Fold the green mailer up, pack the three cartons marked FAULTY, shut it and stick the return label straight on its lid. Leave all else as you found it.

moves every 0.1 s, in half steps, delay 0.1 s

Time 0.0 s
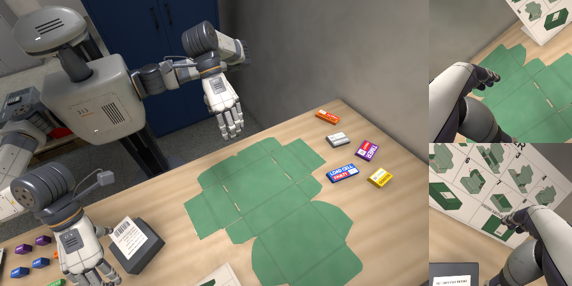C552 R421626268500600500539500408096t515488623i521606624m504606625r487607622l472604602e335611292 L489608349500600500461500592096t515512623i521394624m504394625r487393622l472396602e509606434

hold
R500496500 L500496500
R500488500e500488500 L500488500e500488500
R500474500e500472500 L500474500e500472500
R500460500e500458500 L500458500e499456502
R499448502e502452501 L499446502e500452496
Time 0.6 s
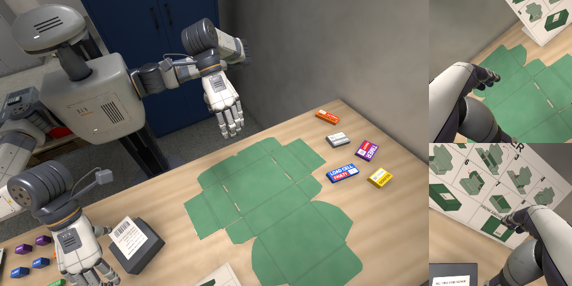C552 R421624268500600500539500408096t515488623i521606624m504606625r487607622l472604602e335609292 L489605349500600500461500592096t515512623i521394624m504394625r487393622l472396602e509604433

R500446500e502452501 L499446502e501454494
R500446500e502450501 L500448500e501454494
R501452498e500450500 L501452498e500452500
R500456500e500456500 L500456500e500454500
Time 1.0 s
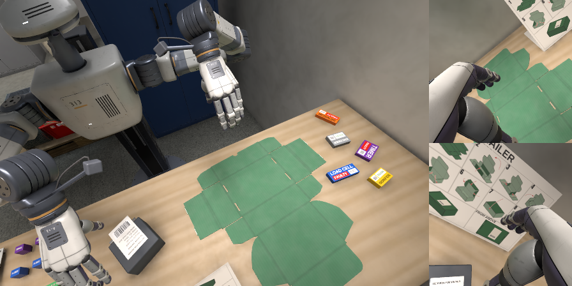C552 R421614268500600500539500408096t515488623i521606624m504606625r487607622l472604602e335599292 L489595349500600500461500592096t515512623i521394624m504394625r487393622l472396602e509595432

R500456500e500456500 L500456500e499454502
R500456500e500458500 L500458500e500458500
R500458500e500458500 L500458500e500458500
R500458500e500458500 L500458500e500458500
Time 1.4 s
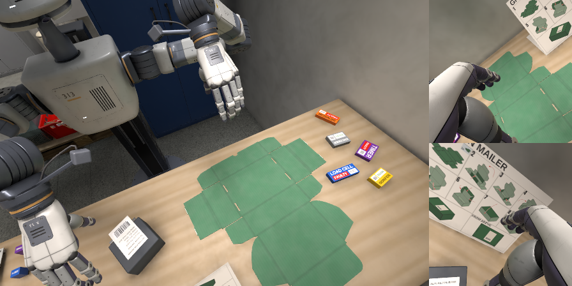C552 R421605268500600500539500408096t515488623i521606624m504606625r487607622l472604602e335591292 L489586349500600500461500592096t515512623i521394624m504394625r487393622l472396602e509586433

R500458500e500456500 L500456500e500456500
R500458500e500456500 L500458500e500458500
R500454500e500456500 L500456500e500456500
R500454500e500456500 L500456500e500454500
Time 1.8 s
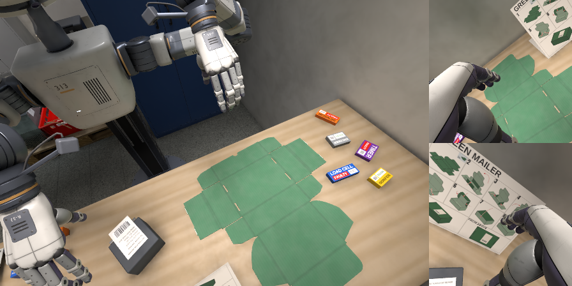C552 R421597268500600500539500408096t515488623i521606624m504606625r487607622l472604602e335582292 L489578349500600500461500592096t515512623i521394624m504394625r487393622l472396602e509578432

R500454500e498454499 L500454500e499452502
R500460500e498458499 L500460500e501456503
R500470500e496464500 L500470500e499460509
L500484500
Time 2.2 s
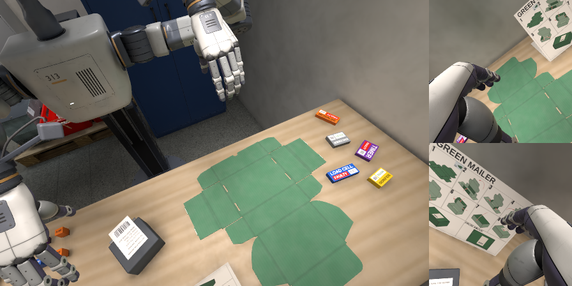C552 R421588268500600500539500408096t515488623i521606624m504606625r487607622l472604602e335574292 L489570349500600500461500592096t515512623i521394624m504394625r487393622l472396602e509569433

hold
hold
hold
R500496500
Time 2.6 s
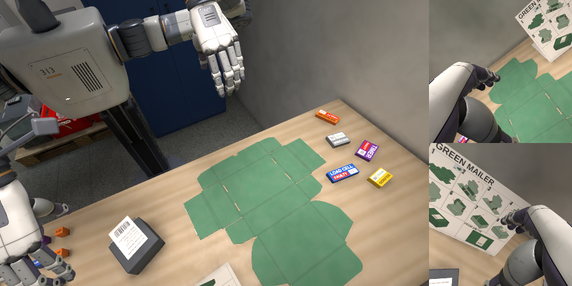C552 R421587268500600500539500408096t515488623i521606624m504606625r487607622l472604602e335572292 L489568349500600500461500592096t515512623i521394624m504394625r487393622l472396602e509566434

hold
B500501502
B500504510
B500510523
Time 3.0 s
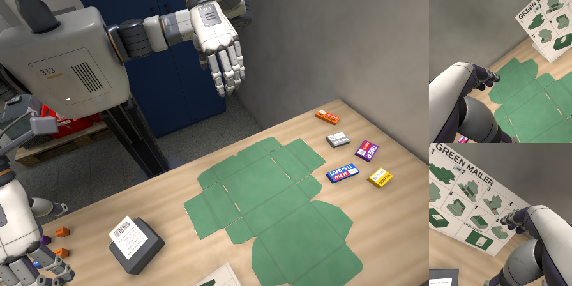C552 R421586268500600500539500408096t515488623i521606624m504606625r487607622l472604602e335571292 L489568349500600500461500592096t515512623i521394624m504394625r487393622l472396602e509566434

R503500502 B500516538
B501522552
B502526562
B503530571
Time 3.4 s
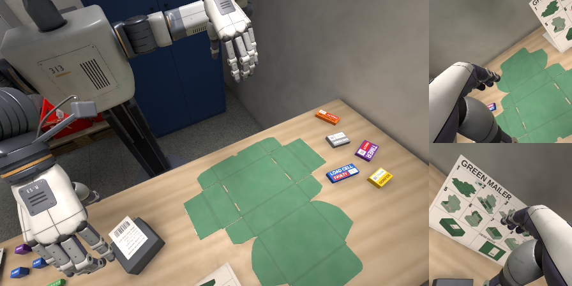C552 R440587276500600500548500412096t515488623i521606624m504606625r487607622l472604602e352571292 L499568363500600500452500588096t515512623i521394624m504394625r487393622l472396602e511566449

B504532576
B506533578
B509533578
B510531575
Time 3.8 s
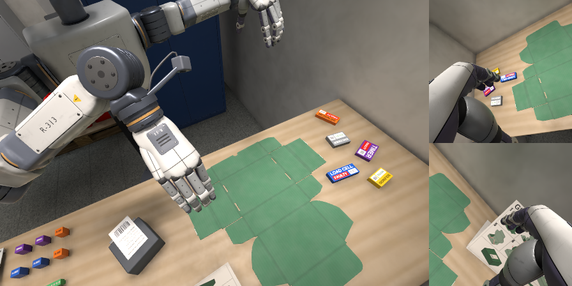C552 R480587299500600500565500424096t515488623i521606624m504606625r487607622l472604602e391571296 L520568397500600500435500576096t515512623i521394624m504394625r487393622l472396602e513566484

B510527569
B510523561
B510518550
B508513537
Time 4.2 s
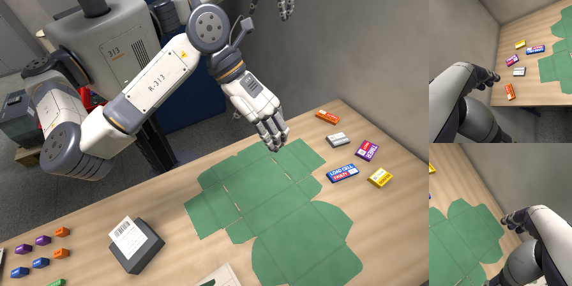C552 R515587326499600500579500439096t515488623i521606624m504606625r487607622l472604602e427571305 L535568430500600499421500561096t515512623i521394624m504394625r487393622l472396602e510566513

B505508524
hold
hold
hold
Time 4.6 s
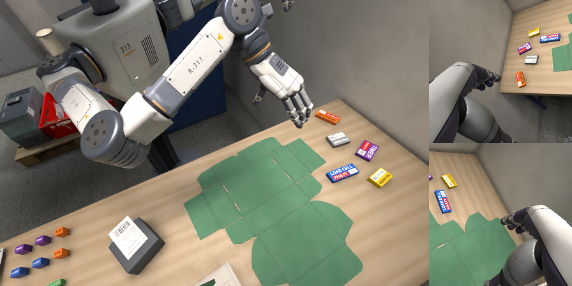C552 R526587338500600500584500445096t515488623i521606624m504606625r487607622l472604602e441571309 L538568442500600499416500555096t515512623i521394624m504394625r487393622l472396602e507566524

hold
hold
hold
hold
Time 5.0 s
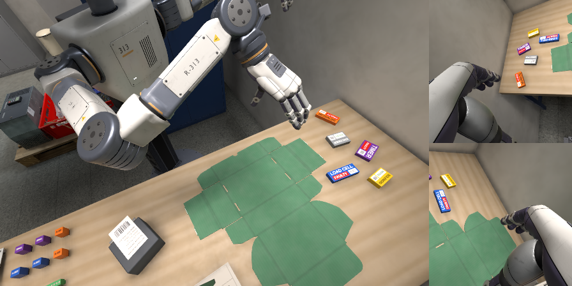C552 R525586337500600500584500445096t515488623i521606624m504606625r487607622l472604602e440571309 L537568441500600500416500555096t515512623i521394624m504394625r487393622l472396602e507566523

hold
hold
hold
hold
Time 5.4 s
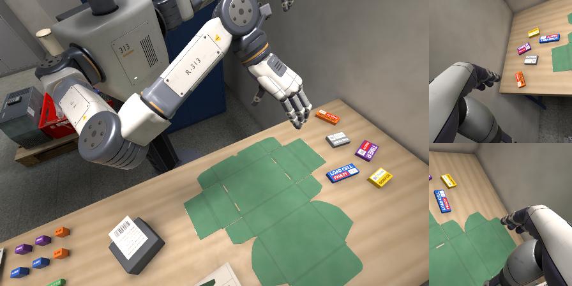C552 R525586337500600500584500445096t515488623i521606624m504606625r487607622l472604602e440571309 L537568442500600500416500555096t515512623i521394624m504394625r487393622l472396602e507566523

hold
Li499500500m500508500r500502501
Li497500500m500530494r500525500l501510505
Li495500500m501553474r501555484l504540505
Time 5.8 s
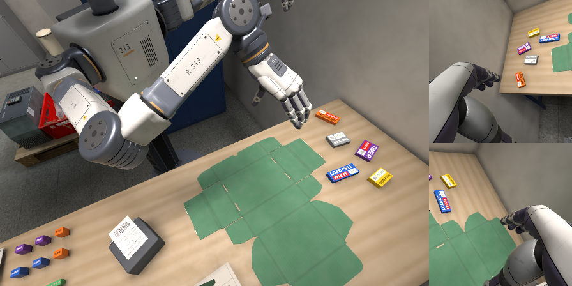C552 R526586337500600500584500445096t515488623i521606624m504606625r487607622l472604602e440571309 L538568442500600500416500555096t515512623i521394624m504395625r488393622l472396602e507566523

Li495500500m502551453r502559458l507562483
Lm502530457r502538446l506552457
Lm501509475r501513462l503524456
Lr501502485l500502475
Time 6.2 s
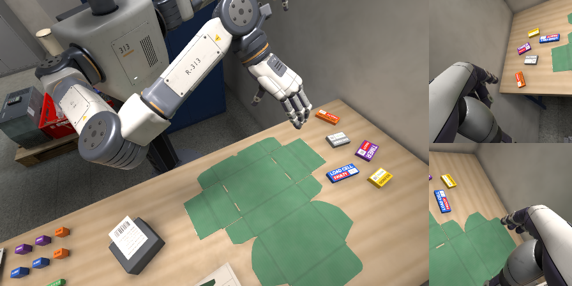C552 R526586337500600500584500445096t515488623i521606624m504606625r487607622l472604602e440571309 L537568442500600500416500555072t515512623i515395624m506455582r489459583l478458587e507566523

L501500498r500500496l500499491
Ll500499497
hold
Ll501500498
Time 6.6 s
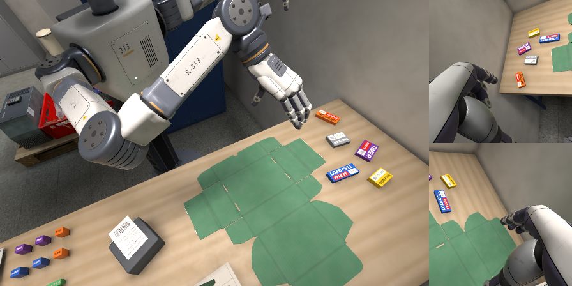C552 R526586337500600500584500445096t515488623i521606624m504606625r487607622l472604602e440571309 L538568441500600500416500555072t515512623i515395624m506456575r490460567l478461561e507566523

Ll501500499
Ri499500500m500495500r500499500
Ri497500500m500471496r500482501l500495503
R501500498i495500500m501447477r501452490l503467506
Ri495500500m502447460r502438461l507440489
Rm502469455r502456449l507443460
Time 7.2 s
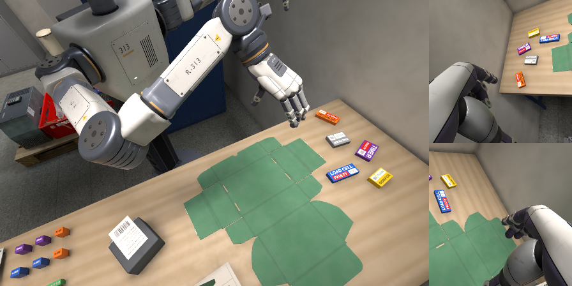C552 R526586337500600500584500445087t515488623i518605624m504575620r488584622l473594607e440571309 L538568441500600500416500555072t515512623i515395624m506456575r490460566l479461560e507566523

Rm501489471l502470455
Rm500499489r501498481l501495469
Rm500499497l501501491
Rr500500495l501500498
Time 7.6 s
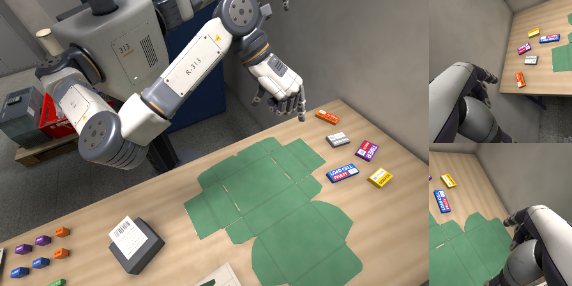C552 R526586337500600500584500445072t515488623i515605624m506544575r490540571l478539564e440571309 L538568441500600500416500555072t515512623i515395624m506456575r490460566l479461560e507566523

Rr500500498l500500498
Rl500500498
hold
R490522485499494497500 L503520483498504499500
R476556462498486492500 L512552456494510494500
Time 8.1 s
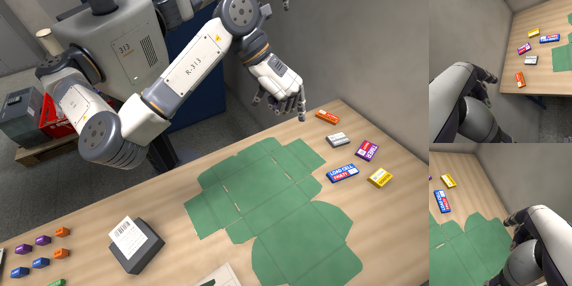C552 R526586337500600500584500445072t515488623i515605624m506543575r490540567l479539560e440571309 L538568441500600500416500555072t515512623i515395624m506456575r490460566l479461560e507566523

R465584442497480489500 L519580432492514493500
R461594433496478486500 L521588422491516492500
R461594433496478486500 L521590422491518492500
R459594436496478486500e392562455 L520590426489518491500
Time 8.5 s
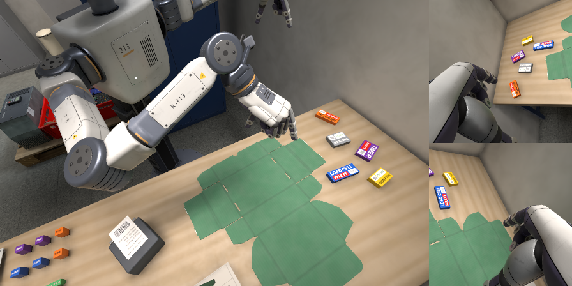C552 R521599328506600498589494455072t515488623i515605624m506543575r490540567l479539560e428582300 L541580431503600496421505561072t515512623i515395624m506456575r490460566l479461560e508569522

R459592439496478486500e396548464 L519590428489518491500
R460592437496478486500 L519588428489516491500
R461596435496478486500 L521590424491516492500
R461596433496478486500 L522590423491516492500
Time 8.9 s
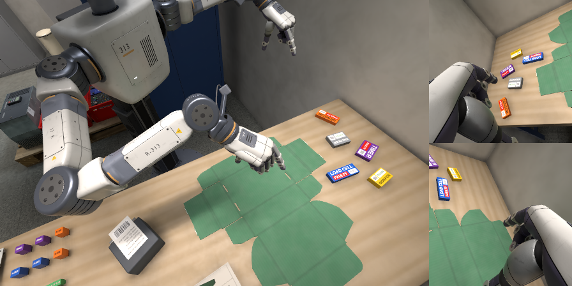C552 R513617316515599497594484469072t515488623i515605624m506543575r490540567l479539560e408592293 L545597417507599489429513569072t515512623i515395624m506456575r490460566l479461560e511574519

R461594435496476486500 L521590424491518492500e524532463
R460592437496478486500 L520588426489518491500e523532460
R460592437496478486500 L522588427489516491500
R460592437496478486500 L522588427489516491500
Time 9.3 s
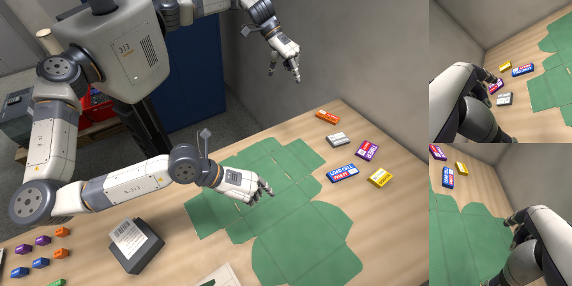C552 R506635303524597498596476484072t515488623i515605624m506543575r490540567l479539560e390599291 L549614402511598482438521576072t515512623i515395624m506456575r490460566l479461560e516580511

R464592439496480486500 L523588425489516491500
R470592448497482489500 L523590425489518491500
R479588465498488492500e492504502 L521590424491516492500
R492582482 L522590427492516490500
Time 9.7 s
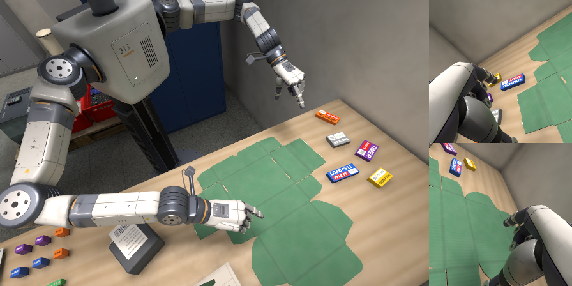C552 R499653292532595500595468497072t515488623i515605624m506543575r490540567l479539560e380601291 L553631387513596474448529581072t515512623i515395624m506456575r490460566l479461560e520590501

R498574496 L523590425490516489500
R501560503 L524590428489516491500
R499538502 L518586441492514493500
L511582465496508495500
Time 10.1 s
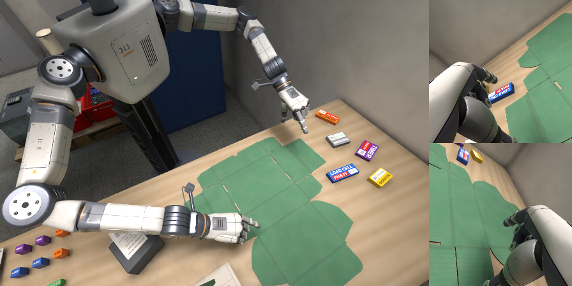C552 R498667290534594500594466500072t515488623i515605624m506543575r490540567l479539560e382604292 L557648373515593467459537584072t515512623i515395624m506456575r490460566l479461560e522599489

L504582486
R500498500 L501582498498500499500
L500562500
L502534501
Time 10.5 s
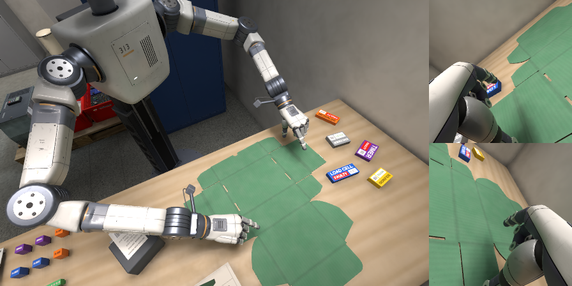C552 R498669290534594500594466500072t515488623i515605624m506543575r490540567l479539560e382605293 L558664368516592464463539584072t515512623i515395624m506456575r490460566l479461560e521607482

hold
hold
hold
hold
hold
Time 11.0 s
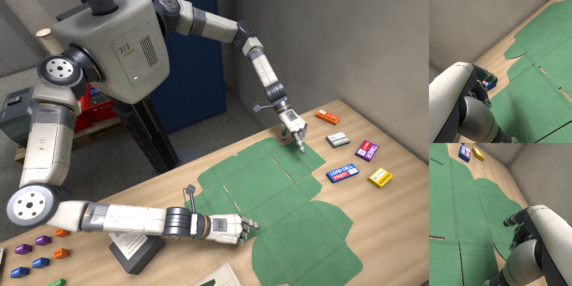C552 R498669290534594500594466500072t515488623i515605624m506543575r490540567l479539560e382605293 L559668368516592464463539584072t515512623i515395624m506456575r490460566l479461560e520610481

L502500501
hold
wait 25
R502514501 L500514500
R502526504500498500500 L498526499
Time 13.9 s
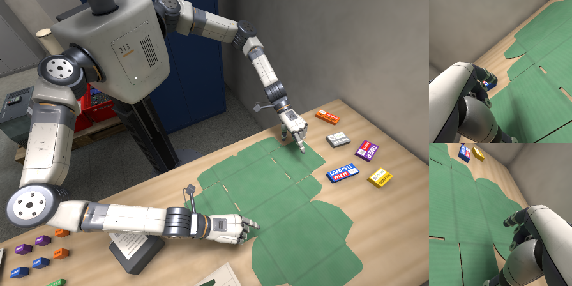C552 R498669290534594500594466500072t515488623i515605624m506543575r490540567l479539560e382605293 L559668368516592464463539584072t515512623i515395624m506456575r490460566l479461560e520610481

R502528508 L498528496
R506518510500498500500 L495518492
L483508497502506501500
R499508502 L466510506505512503500
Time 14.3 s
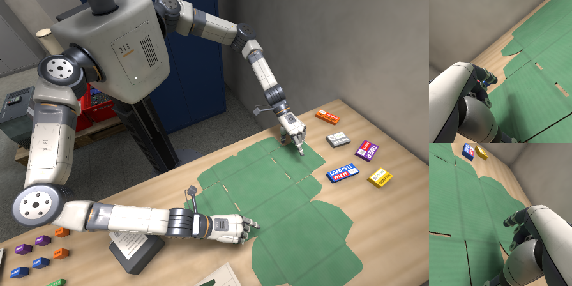C552 R499673291534594500594466501073t513487623i515605624m506543575r490540567l479539560e384606293 L558672367516592464463539584073t513513623i515395624m506456575r490460566l479461560e519612480

R498506496 L455510513508518502500
R496506491t503501501 L448512518510520503500t503501500
R494506490500502500500 L437512521510524503500t504502500e520448509
R493506489t502501500 L424512523511526504500e520442505
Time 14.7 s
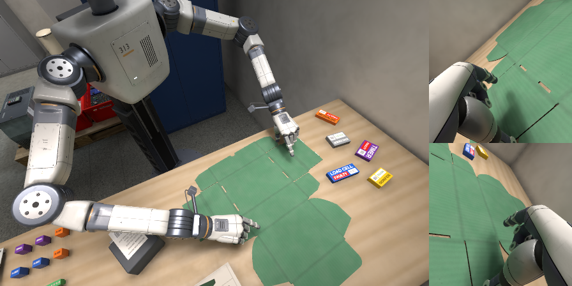C552 R499673291534594500594466501071t516488623i515605624m506543575r490540567l479539560e384606293 L550673370510594468473534590070t512510623i515395624m506456575r490460566l479461560e521606481

R493504489501502498500 L411512524511530504500t505503499e520442502
R493504489501502498500t500499500 L403512527511532504500t506503499
R496502491499502497500t499499500 L400508527510532503500t506502500
R500502493498502499500 L399506529508530502500
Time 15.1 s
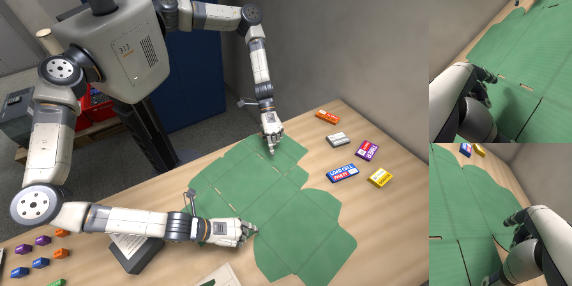C552 R497673288534594500594466499070t518489623i515605624m506543575r490540567l479539560e383605293 L533674374503596474491527596072t514513622i515395624m506456575r490460566l479461560e525595481

R509502501499504497500t497499499 L402504533503522502500
R521502508 L411502536502512501500
R532502517500502496500t497501500 L428500536
R537502520500502496500 L447498531499502502500t500499500
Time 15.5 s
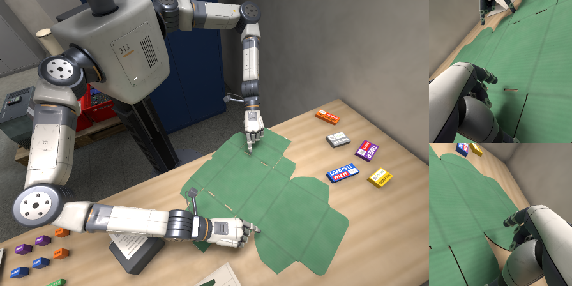C552 R499673289535594499594465497075t514485622i515605624m506543575r490540567l479539560e383607293 L515675381500597476503524597074t518514623i515395624m506456575r490460566l479461560e524594487

R529502515500502496500t501504501 L471498518
Rt503504502 L489500507t499498501
Rt504505502 Lt499497501
Rt505505502
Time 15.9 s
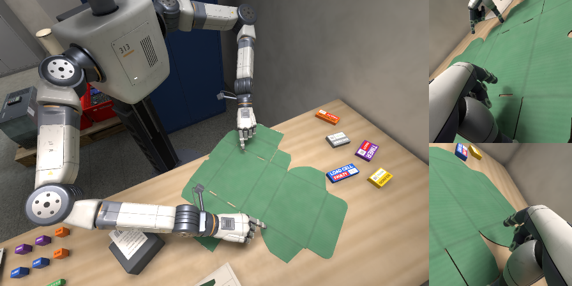C552 R504673291536593499593464497074t512486622i515605624m506543575r490540567l479539560e387610295 L510674384499597476504524597074t517514622i515395624m506456575r490460566l479461560e521598493

L501500498t499497501
Rt505504502 Lt499496501
Rt506504502
L502502497
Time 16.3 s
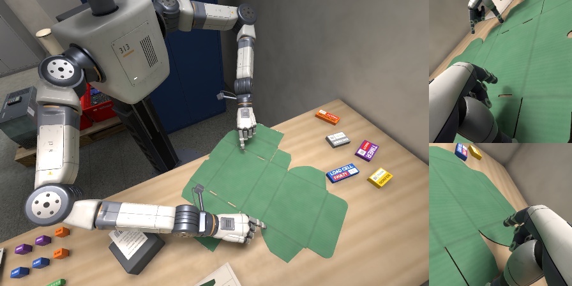C552 R504673291536593499593464497072t512487623i515605624m506543575r490540567l479539560e387610295 L510674384499597476504524597072t516513623i515395624m506456575r490460566l479461560e521598493

Rt506504502
Rt506503501 L501502498t500498500
hold
Lt500498500
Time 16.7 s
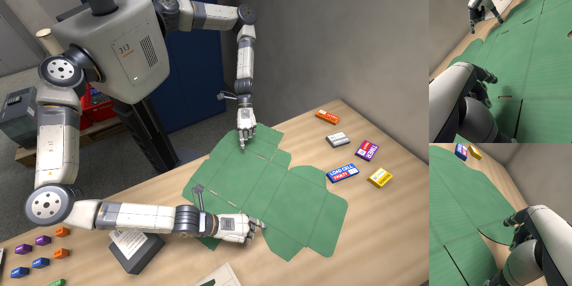C552 R504673291536593499593464497070t515489623i515605624m506543575r490540567l479539560e387610295 L510674384499597476504524597070t515510623i515395624m506456575r490460566l479461560e521598493

Lt500497500
hold
Rt504501501
Lt501497501
Rt505501500
hold
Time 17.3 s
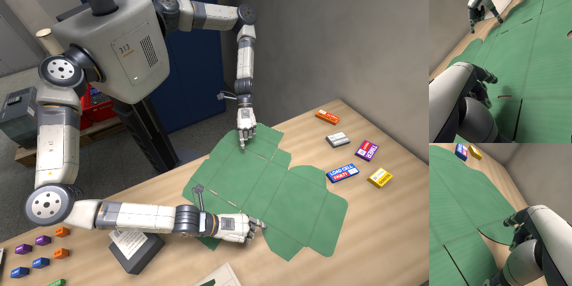C552 R504673291536593499593464497070t515489623i515605624m506543575r490540567l479539560e387610295 L510675384499597476504524597070t515510623i515395624m506456575r490460566l479461560e521598493

hold
Rt504500500
Rt504499500
Rt505499500
Rt506498500
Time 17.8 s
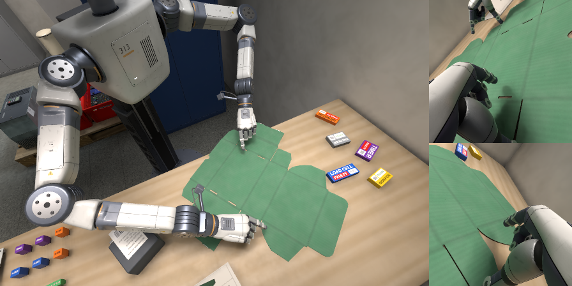C552 R504673291537593499593463497070t516489623i515605624m506543575r490540567l479539560e387610295 L510674384499597476504524597070t515510623i515395624m506456575r490460566l479461560e521598493

Rt504499500
Rt504499500
hold
hold
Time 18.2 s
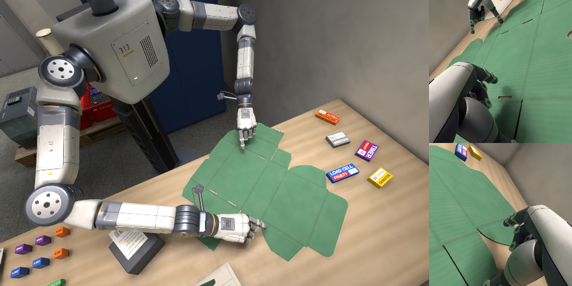C552 R504673291536593499593464497071t515488623i515605624m506543575r490540567l479539560e387610295 L510674384499597476504524597070t515510623i515395624m506456575r490460566l479461560e521598493

Lt502498500
Rt504499500
Lt502497501
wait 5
Lt500497500
hold
hold
hold
hold
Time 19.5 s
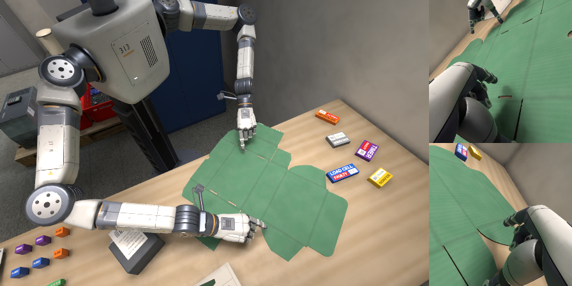C552 R504673291536593499593464497072t515488623i515605624m506543575r490540567l479539560e387610295 L510675384499597476504524597069t515510623i515395624m506456575r490460566l479461560e521598493

hold
Lt501498501
R498502499 L501498498t501492504i500508502
R497482498 L502480501t500492502i500518498
R495462497500500500500t503499500 L502460508498498499500t500494501
R509458512499486509500 L486464515491490499500t500497500i500512490
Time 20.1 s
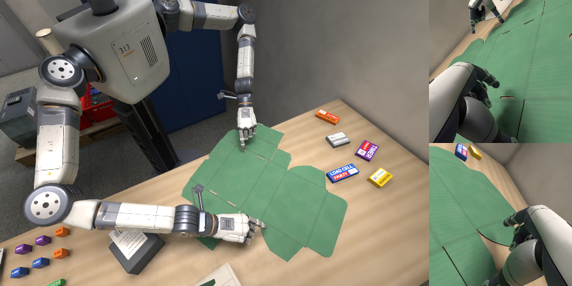C552 R504671291536593499593464497072t517487623i515605624m506543575r490540567l479539560e386610295 L510672384499597476504524597058t515506624i515409624m506456575r490460566l479461560e521598493

R521474535498470520500t499500500e544466489 L467486525482482499500t500502500i501512485e450556566
R535486555498458527500t497501500e568480498 L452506530478476498500t500499500i501510488e429584574
R542492571498450531500 L450508526476474497500t500484501i500505502m500500498r500500499l500500499e418588568
R548492577498442536500 L444510520478476498500t500495500i500498502m500500499r501500500
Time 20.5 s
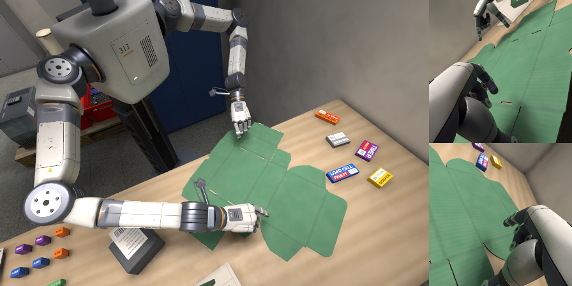C552 R507667298524597504596476516072t516488623i515605624m506543575r490540567l479539560e392605293 L504669388503594466493534594049t515504624i516423609m506456575r490460566l479461560e514605503

R549492582497440537500 L445512507485484498500t500493497i500501496
R547494581498444536500 L446514496t501493490i500499493m500500501
R539506572497462524500 L448514486498498499500t501487483i500501496l500500501
R531518558 L446514485t500487487i500501499r499500500
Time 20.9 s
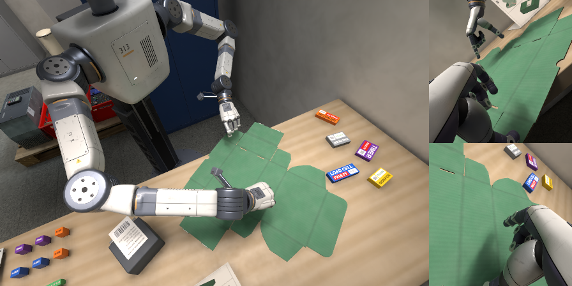C552 R515665313499600506586498551071t515488623i515605624m506543575r490540567l479539560e414604298 L494671389507591458485542589036t516491619i516423608m506456574r491460566l479461559e501618510

R521526547499496502500 L446512485t500486498i502512496m500500498r499500498l500500499
R519526543 L450510487t499504501i500501500m500501500r499500500l501500500
R517522538 L470508492t500502497m500500501
R514518527 Lm500500501r500500501l500500501
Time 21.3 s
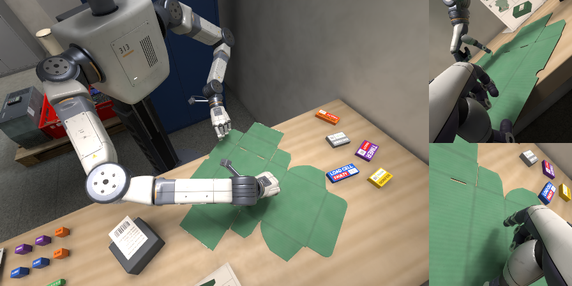C552 R520670323496600506584500555071t515488623i515605624m506543575r490540567l479539560e423605304 L484674386507591458484542589024t516482612i517428606m506457574r490460566l479461559e496626508

R510510515 L500502500
R504504505 Lt500499500i501503499
Lt500499499i500499500
Li500499500
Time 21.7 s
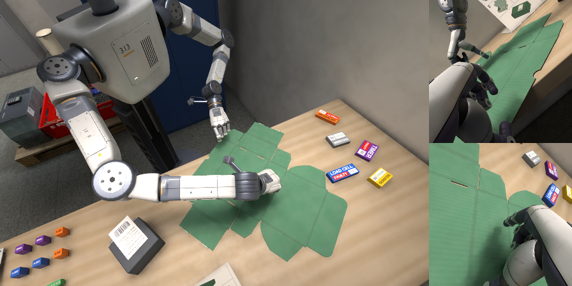C552 R521671326496600506584500555071t515488623i515605624m506543575r490540567l479539560e425607306 L484674386507591458484542589026t516482608i517426607m506456574r490460566l478461560e496627507

hold
hold
hold
L499500502
hold
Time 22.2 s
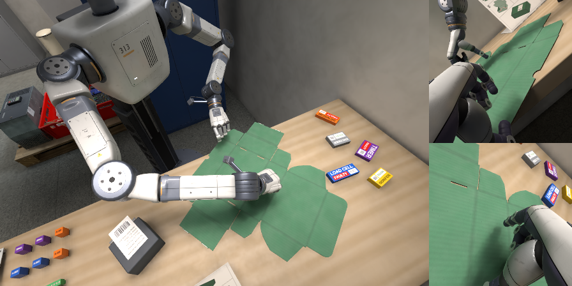C552 R522671326496600506584500554071t515488623i515605624m506543575r490540567l479539560e425607306 L484674386507591458485542589026t516481606i516424607m506456574r490460566l478461560e496627507

hold
hold
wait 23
R500510500 L490514497
R498520499e502502504 L482528494
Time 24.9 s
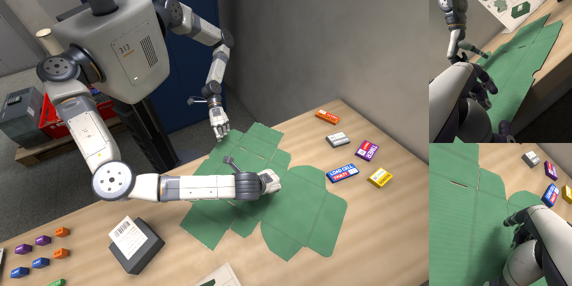C552 R521671326497600506584500554071t515488623i515605624m506543575r490540567l479539560e425607306 L483674386507591458485542589026t516481606i516424607m506456574r490460566l478461560e495627508

R497526501 L483536493
R497526501 L491532495
R497526501 L498530496
R497526501 L499528495
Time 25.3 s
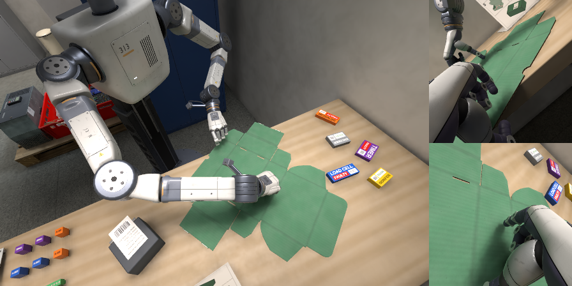C552 R521675326497600506584500554071t515488623i515605624m506543575r490540567l479539560e425608307 L481680385507591458485542589026t516481606i516424607m506456574r490460566l478461560e492631506

R500520500 L508520482
R500516500 L517508468
R498516499 L524500459
L524494459
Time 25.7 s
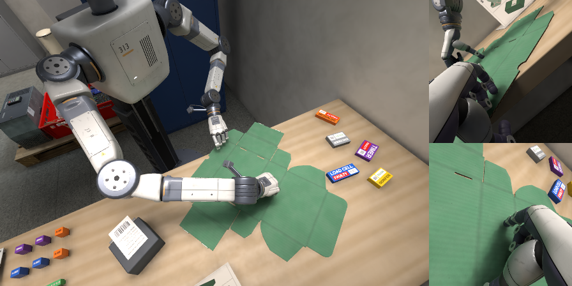C552 R521678326497600506584500554073t515487622i515605624m506543575r490540567l479539560e426609308 L482683382507591458485543589026t516481606i516424607m506456574r490460566l478461560e491633503

Rt500502501 L516472470
Ri501501500 L506446482e537478485
Rt500503501 L507414488e548464489
L517398487
